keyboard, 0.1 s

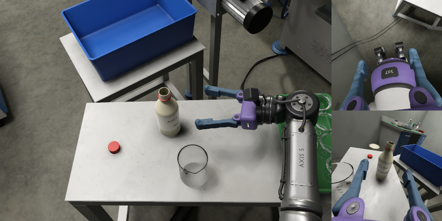R 39 612 427, -94 21 26, 27 0 96, 86. L -368 387 24, 0 100 0, 87 0 50, 100. Camera 747, -8 82 57, 100 9 0

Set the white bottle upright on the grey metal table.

esc
